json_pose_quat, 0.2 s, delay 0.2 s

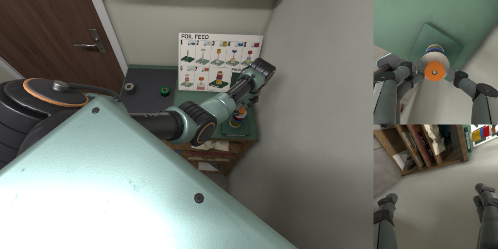R 165 -185 27, 77 36 -52, 57 -2 82, 126, tips 0 -75 146, 12 74 147, -12 74 147. L 608 126 147, 0 0 -100, 89 -46 0, 39, tips 0 28 146, 12 -28 147, -12 -27 147. Base. Head 39 61. Camera 103 40 822, 37 30 -88, 63 -78 0
{"right": {"position": [0.165, -0.185, 0.027], "rotation": [0.206, 0.562, 0.667, 0.443], "gripper": 0.126, "thumb": [0.000, -0.075, 0.146], "index": [0.012, 0.074, 0.147], "middle": [-0.012, 0.074, 0.147]}, "left": {"position": [0.608, 0.126, 0.147], "rotation": [0.000, -0.855, -0.519, -0.002], "gripper": 0.039, "thumb": [0.000, 0.028, 0.146], "index": [0.012, -0.028, 0.147], "middle": [-0.012, -0.027, 0.147]}, "base": [0.000, 0.000, 0.000], "head": [0.680, 1.070]}

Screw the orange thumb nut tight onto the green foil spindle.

{"right": {"rotation": [0.207, 0.561, 0.667, 0.443]}, "left": {"position": [0.607, 0.126, 0.147], "rotation": [-0.001, -0.844, -0.537, -0.001], "gripper": 0.029, "thumb": [0.000, 0.023, 0.146], "index": [0.012, -0.022, 0.147], "middle": [-0.012, -0.022, 0.147]}}
